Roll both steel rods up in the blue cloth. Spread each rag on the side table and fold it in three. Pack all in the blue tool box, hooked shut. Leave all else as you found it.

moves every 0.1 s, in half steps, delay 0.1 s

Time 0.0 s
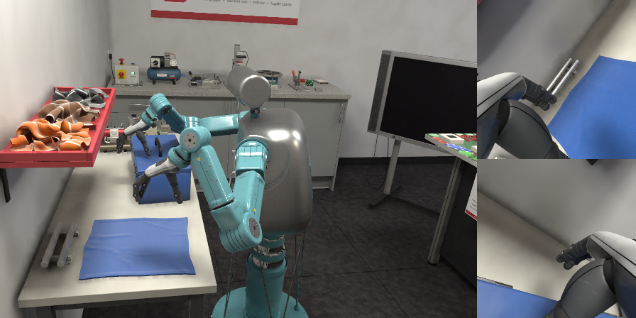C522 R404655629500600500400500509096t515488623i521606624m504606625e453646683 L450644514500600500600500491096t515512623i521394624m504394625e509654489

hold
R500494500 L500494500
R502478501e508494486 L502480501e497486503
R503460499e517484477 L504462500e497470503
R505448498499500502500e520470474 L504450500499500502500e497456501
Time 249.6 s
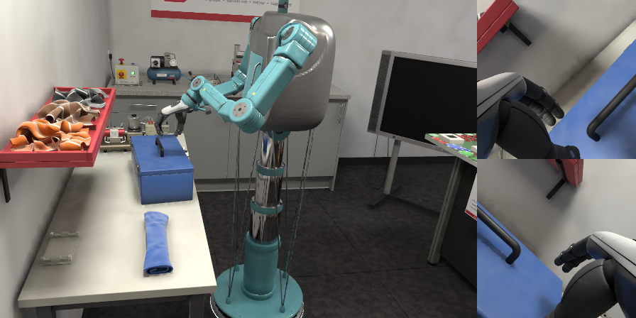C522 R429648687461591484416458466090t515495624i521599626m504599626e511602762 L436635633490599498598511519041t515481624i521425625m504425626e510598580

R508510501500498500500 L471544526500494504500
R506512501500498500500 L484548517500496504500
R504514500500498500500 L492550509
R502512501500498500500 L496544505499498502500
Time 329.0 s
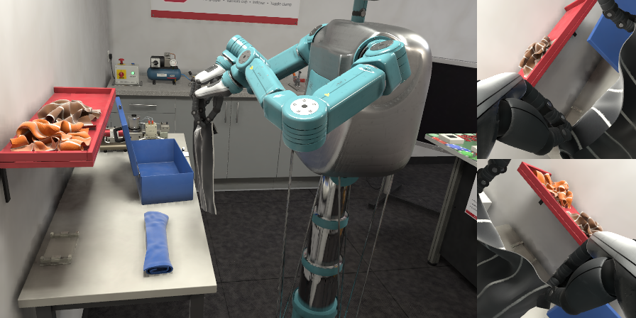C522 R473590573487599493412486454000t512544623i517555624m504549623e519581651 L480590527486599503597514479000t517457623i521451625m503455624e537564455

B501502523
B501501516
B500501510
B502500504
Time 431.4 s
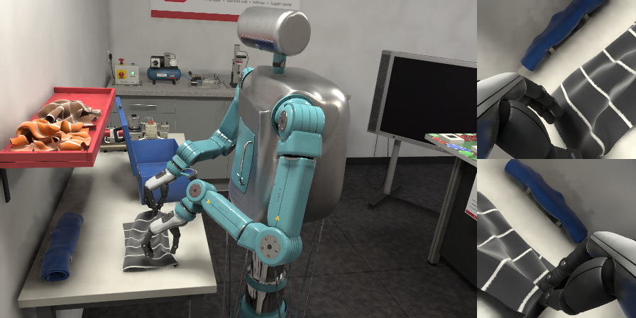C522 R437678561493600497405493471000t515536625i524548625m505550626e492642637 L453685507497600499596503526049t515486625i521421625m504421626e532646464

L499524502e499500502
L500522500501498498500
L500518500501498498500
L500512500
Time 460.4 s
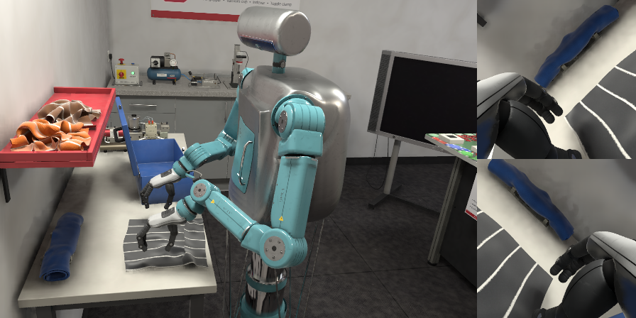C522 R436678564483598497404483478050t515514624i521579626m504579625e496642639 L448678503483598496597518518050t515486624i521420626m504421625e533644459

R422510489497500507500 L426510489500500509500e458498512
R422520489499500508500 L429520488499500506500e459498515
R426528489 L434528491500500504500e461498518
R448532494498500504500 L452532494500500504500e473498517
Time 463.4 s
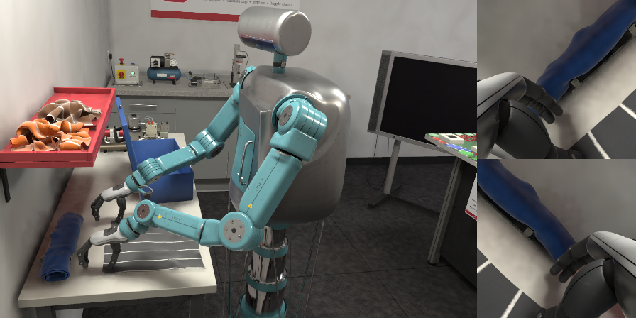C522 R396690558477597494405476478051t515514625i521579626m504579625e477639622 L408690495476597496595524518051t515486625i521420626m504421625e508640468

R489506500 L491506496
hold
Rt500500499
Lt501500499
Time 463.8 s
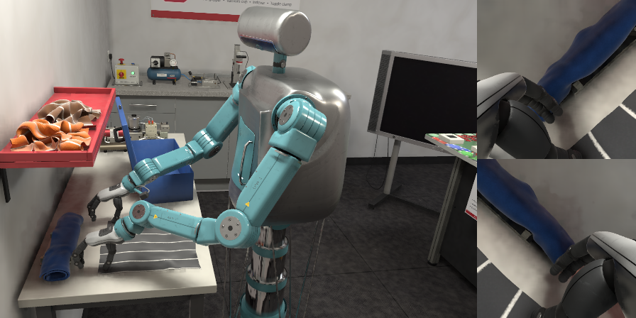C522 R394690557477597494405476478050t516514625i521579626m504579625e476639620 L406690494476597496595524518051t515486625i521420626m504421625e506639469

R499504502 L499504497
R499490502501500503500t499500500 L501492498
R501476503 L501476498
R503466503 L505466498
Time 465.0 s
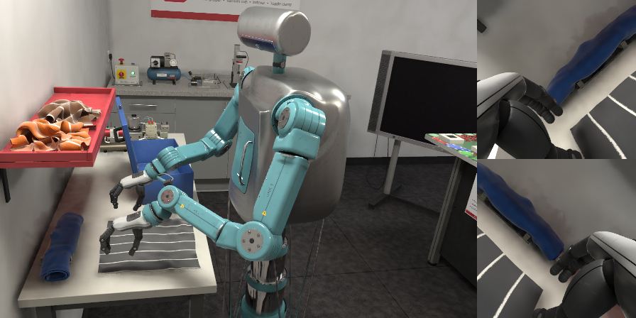C522 R415678561476597494406475478050t515515624i521579626m504579625e485641632 L427678498476597496595525518051t515486625i521420626m504421625e520642461

R576500512e545506526 L574498515
R572504510e544504524 L568502515
R570504509e543504521 L566504514
R570506509e546504520 L566506514
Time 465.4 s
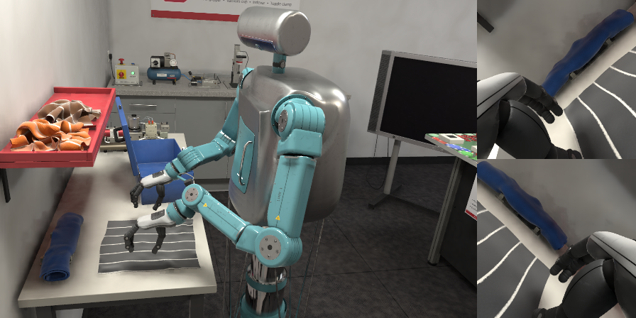C522 R431678564476597494406475478050t515515624i521579626m504579625e495642638 L442678501476597496595525518051t515486625i521420626m504421625e531643459

R569508511e546502520 L564508513
R561508510e540500518 L556508512
R550508507e532498512 L544510509
R533508504e523498508 L530508507
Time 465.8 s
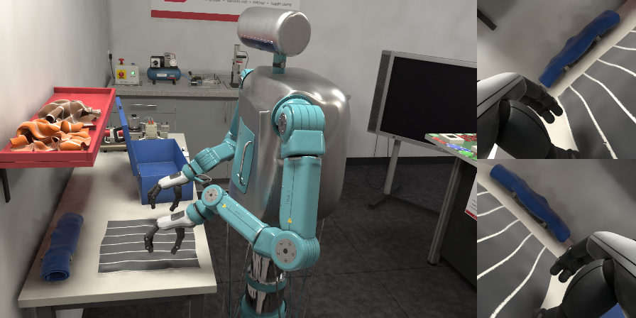C522 R444679566476597494406475478050t515515624i521579626m504579625e505643642 L455679503476597496595525518051t515486625i521420626m504421625e541644458

R523506503e515500505 L520506504
Re508500501
hold
L500500500
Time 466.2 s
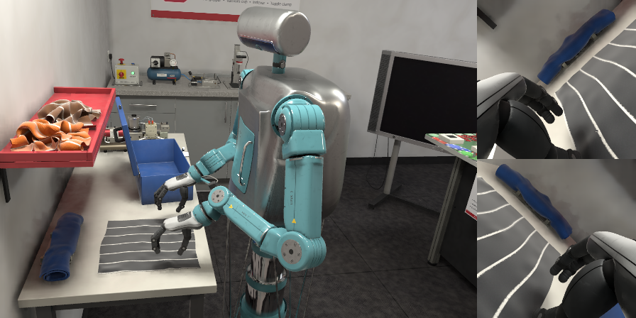C522 R449680566476597495406475478050t515515624i521579626m504579625e508643644 L459680504476597496595525518051t515486625i521420626m504421625e545643457

R500502500
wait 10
R499500497502502496500 L499502502500500496500
R495502496501502492500 L497504503501500492500
R489508495503502488500 L494508504501500487500
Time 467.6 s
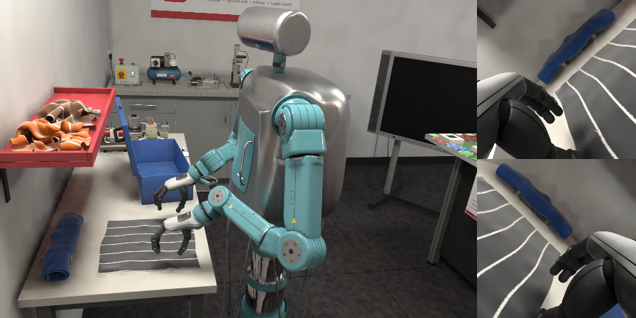C522 R449681566477597495405476479050t515515624i521579626m504579625e508643643 L459681504477597496596523518051t515486625i521420626m504421625e545643458

R486514496503502484500 L494514504503500484500
R489522495504504480500 L493522506504500480500
R492528494505504478500 L493528506503498477500
R493530495504504482500 L494530504504500482500
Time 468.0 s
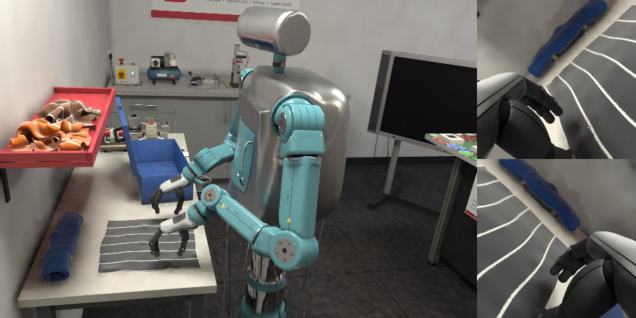C522 R447684565488599498403488480050t515515624i521579626m504579625e504644639 L458684505488599498598512519051t515486625i521420626m504421625e540644459

R496530498501502487500 L497530503503500488500
R498524499501500492500 L499524502501500494500
R500518500 L499518502500500496500
R498510499501500498500 L499510502
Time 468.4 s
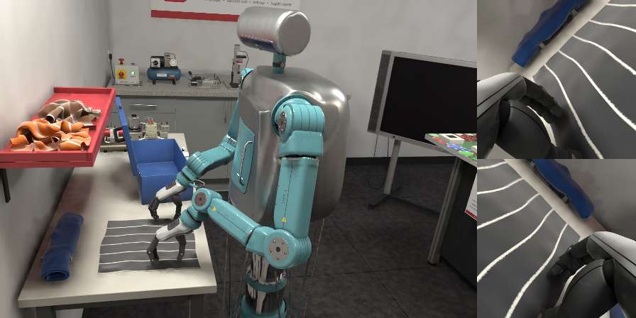C522 R446689565498600500402498482050t515515624i521579626m504579625e502645636 L457689506498600499598502519051t515486625i521420626m504421625e537645462

hold
hold
hold
R500502500 L500502500
R500506500 L500506500
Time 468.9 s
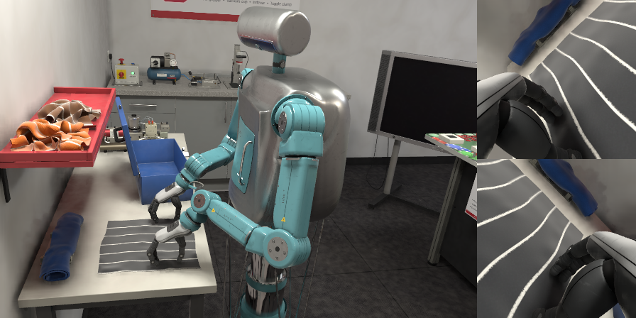C522 R446691565499600500402499481050t515515624i521579626m504579625e502645636 L457691506499600499598501519051t515486625i521420626m504421625e537645462

R500508500 L500510500
R500510500 L502510501499500502500
R502512501501500498500 L503512499
R502514501t501500501
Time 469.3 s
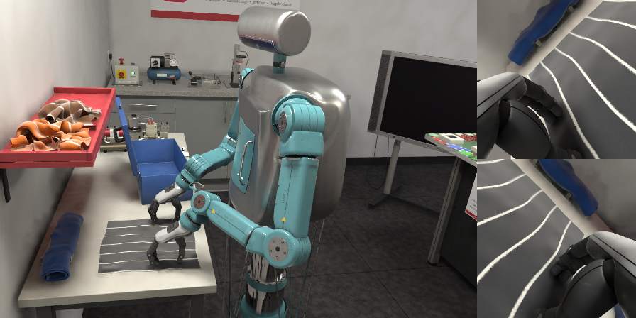C522 R446692564499600500402499481050t515514624i521579626m504579625e502645636 L457692506498600499598502519051t514486625i521420626m504421625e537645462

Lt502500500
Ri501500500m501500501
L501512498
Lt502499500
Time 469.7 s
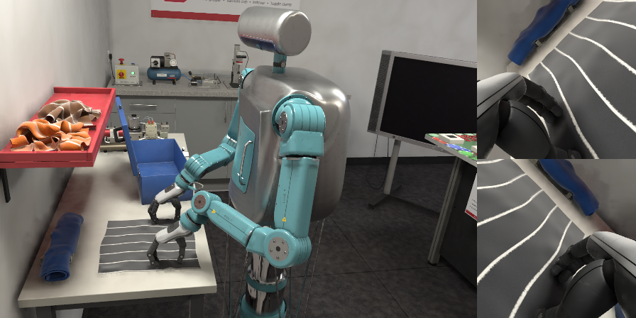C522 R446692564499600500402500481050t514514624i521579626m504579625e502645635 L457692507499600499598502519051t514486624i521420626m504421625e537645462

hold
R502512501500500500500t501505500i500495500m500495500 L499510497t501495500i500505500m500505500
R500512500 L497510497
R497510501499500502500i500494500m500495500 L495510496i500505500m500505500
R495510502t501505500i500494500m500495500 L495510498t501495500i500506500m500505500
R493510501t501505500i500494500m500495500 L495508498i500506500m500505500
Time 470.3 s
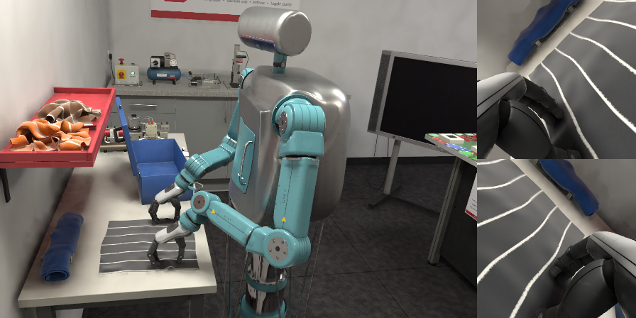C522 R446692564499600500402499481044t514515625i521574626m504574625e502645635 L457692506499600499598502519045t514485624i521425626m504425625e537645462

R491510500i500494500m500495500 L495508498t501495500i500506500m500505500
R493510501t501506500i500494500m500495500 L495510498t501495500i500506500m500505500
R495510502i500494500m500495500 L495510498t501495500i500506500m500505500
R493510501t501506500i500494500m500495500 L495510498t501495500i500506500m500505500
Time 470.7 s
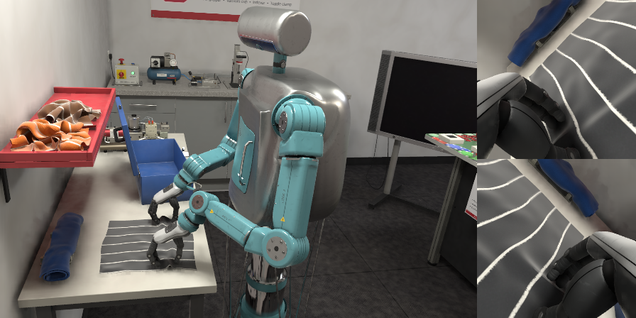C522 R445692564499600500402499481036t514517625i521567626m504568625e501645635 L456692506498600499598502519037t514483624i521431626m504431625e536646463

R493510501t501506500i500494500m500495500 L493510497t501495500i500507500m500505500
R496510500t501507500i500494500m500495500 Lt501495500i500507500m500505500
R497510501t501507500i500493500m500495500 L499508497t501494500i500507499m500505500
Rt501507500i500493500m500495500 Lt501494500i500507499m500505500
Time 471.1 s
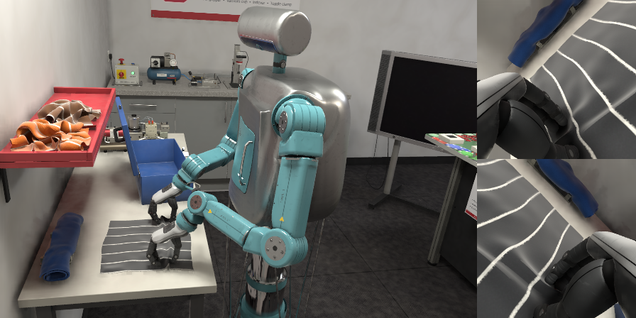C522 R443692564499600500402499481026t514520625i521560626m504562625e501645635 L454692506498600499598502519026t514479624i521438626m504437625e535646463

Rt501508499i500493499m500495500 L501510498t501494500i500506500m500505500
Rt500508499i500493499m500495500 L499510497t501494500i500505500m500505500
Rt500507500i500494499m500495500 Lt501494500i500505500m500505500
Rt500506500i500495499m500495500 Lt501493500i500506499m500505500
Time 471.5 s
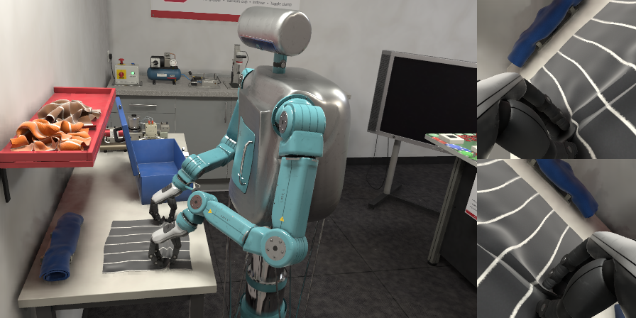C522 R443692564499600500402499481015t515525625i521553626m504557625e501645634 L455692506498600499598502519017t514476624i521445626m504443625e535646463

Rt500501500i500496499m500495500 Lt501493500i500506499m500505500
Rm500495500 Lt501492500i500505499m500505500
Rm500494499 Lt500492500m500506500
Rt501507499i499499499m500499499 Lt500495499i500501500m500501500
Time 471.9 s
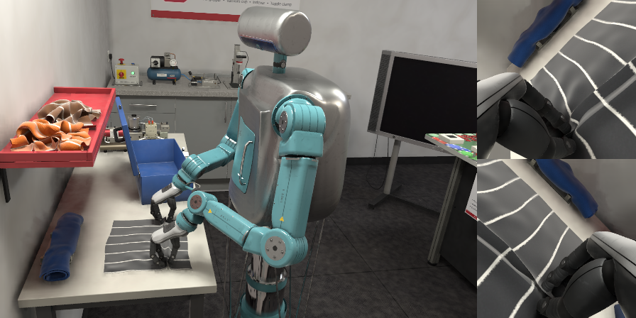C522 R443692564499600499402498481008t515527625i522549625m504551626e501645634 L454692506498600499598502519006t515471625i521451625m504448626e535646463

Rt501513497i499496498m500499498 Lt501489497i500505498m500503498
Rt502519495i498492496m500497497 Lt502482495i499510496m501505497
Rt502523493i498488495m500494497 Lt502476492i498514494m501508496
hold
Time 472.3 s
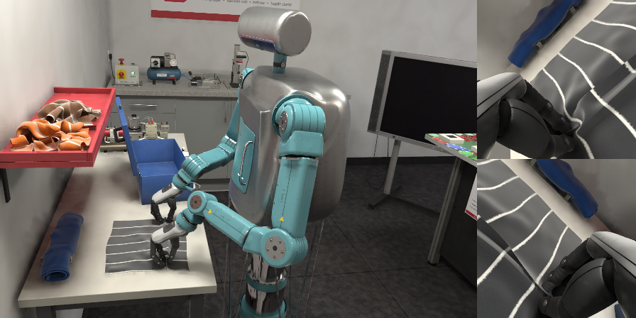C522 R443692564499600499402499481005t515530624i521549625m504550625e501645634 L454692506498600499598502519001t515468625i521454624m504451625e535646463

hold
Rt504522493i501487494
hold
Rm501495497
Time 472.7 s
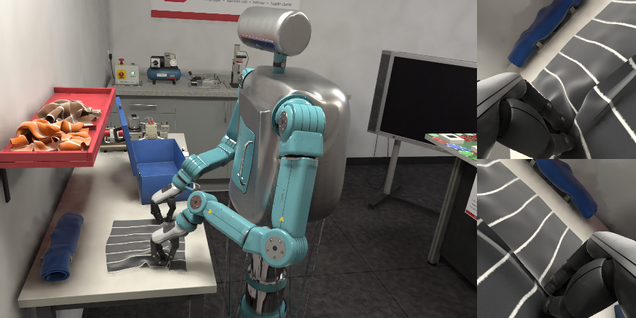C522 R443692564498600499402498482001t511532624i519547624m504548624e501645634 L454692506498600499598502519000t515466625i522454624m505454624e535646463

Ri498489495m501494497
hold
R501504503 L500506496
R500498504 L500500496
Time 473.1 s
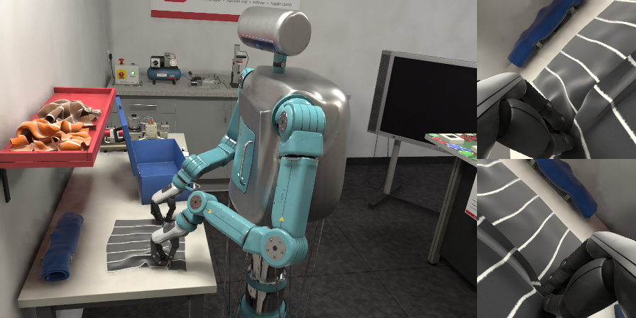C522 R443692564498600499402498482000t511533624i520546624m504549625e501645635 L454692506498600499598502519000t515466625i522453624m505454624e535646463

R498488505 L497488492t502478492m500504498
R496476505t506521493 L495476491
R493468501 L492468494
R488466501 L489466495502500501500
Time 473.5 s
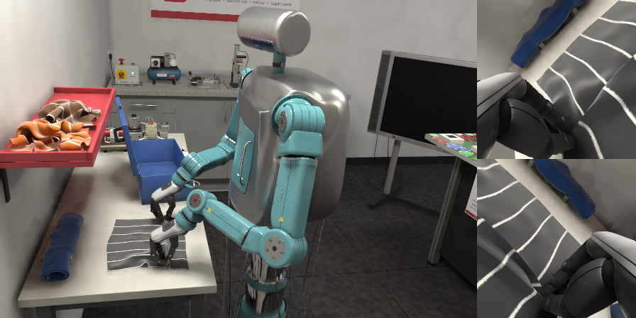C522 R443689564499600500402499481000t511533624i519546624m504549625e500645635 L454689505498600499598502519000t515466625i522453624m504455624e535645462

R485466500m500493497 L487466494
R482466501 L484466493
R477466497 L476468494
R474470495i500488494 L472470494
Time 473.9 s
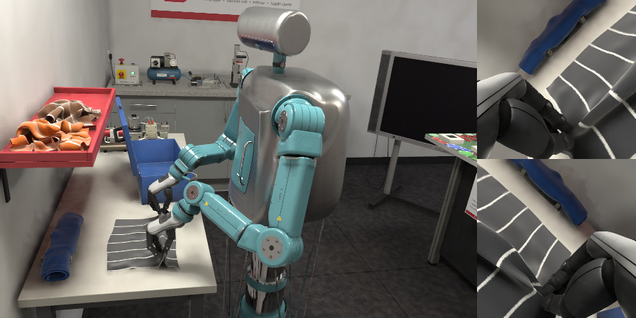C522 R440683564498600500402498481000t511534624i519546624m504549625e497644634 L452683504498600500598502519000t515466625i522453624m504455624e532644461

R469476495503498499500 L470474493
R467480494 L470480493
R466484494501500498500 L466484494499500497500
R464486493 L464486493
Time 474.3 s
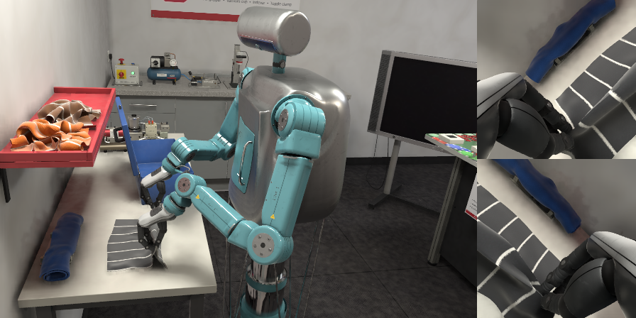C522 R434676563499600501402499481000t513534624i522546624m503549625e492644632 L445677503498600500598502519000t515466625i522453624m504455624e526644462

R462490492 L462490492501500498500
R461492494499500497500 L462494492501500498500
R462496492e468490488 L460498491501500498500e466488503
R459502493501500498500 L459502493501500498500e466488503
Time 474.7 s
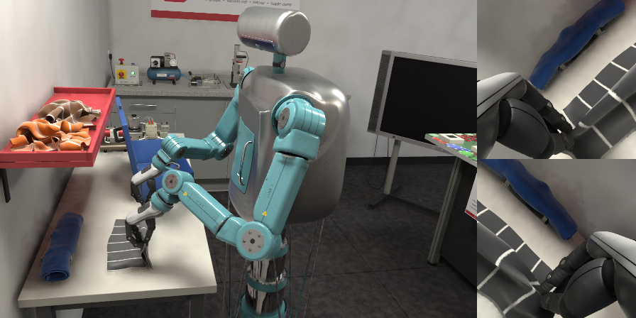C522 R426674562500600501402501481000t513534624i523547624m503549625e486643628 L437674501500600500598500519000t515466625i522453624m504455624e519642463

R459508493502500496500 L459506493501500498500
R462510492 L462510492502500496500
R464512493499500497500 L464512493500500496500
R466516494500500496500 L466516494500500496500
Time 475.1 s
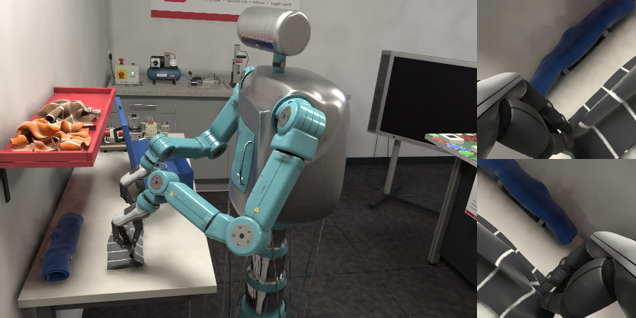C522 R418675560503600501402503481000t513534624i523547624m503549625e480641624 L429675500502600501598498519000t515466625i522453624m504455624e512640464

R467520494502500496500 L468520493
R469524495502500496500 L470526493502500496500
R474530495 L475530493502500496500
R477532497499500497500 L477532497502500496500
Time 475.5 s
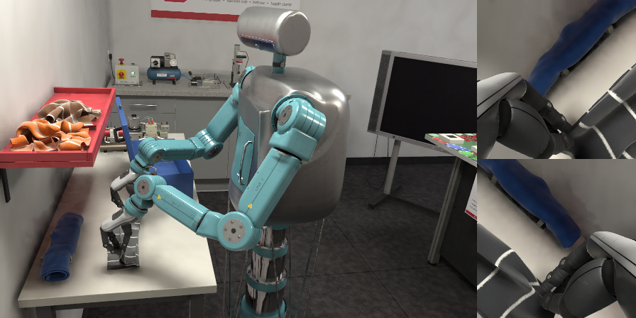C522 R411679559506600502402507481000t513534624i523546624m503549625e476639620 L422680498506600501598494519000t515466625i522453624m504455624e507639467

R484530497499500497500 L482530496
R487526499501500498500 L488526497501500498500
R492522499501500498500 L494520499
R496514500 L496514498
